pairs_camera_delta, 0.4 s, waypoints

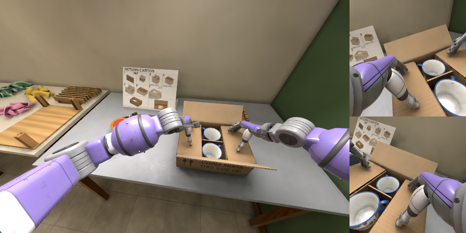R 279 104 544, -32 68 66, 4 -68 73, 96, tips 15 -9 124, 21 103 125, 4 102 125, -12 103 122. L 77 85 562, 34 73 60, -14 67 -73, 90, tips 15 6 124, 21 -99 125, 4 -99 125, -12 -101 121. Base. Head 7 41. Camera 1339, 0 -75 -66

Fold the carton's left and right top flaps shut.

R: position x=-16 y=-2 z=+10 rotation rx=+1.9 ry=-10.1 rz=-13.5 thumb thumb_x=+4 thumb_y=-23 thumb_z=-12 index index_x=+0 index_y=+21 index_z=-13 middle middle_x=+0 middle_y=+22 middle_z=-12 ring ring_x=-2 ring_y=+29 ring_z=-17 | L: position x=-1 y=+4 z=+4 rotation rx=-1.3 ry=+0.2 rz=+0.1 grip=-1 thumb thumb_x=+0 thumb_y=+0 thumb_z=+0 index index_x=+0 index_y=+0 index_z=+0 middle middle_x=+0 middle_y=-1 middle_z=+0 ring ring_x=-2 ring_y=+3 ring_z=+1 | base forward=+0 left=+0 turn_left=+0.0
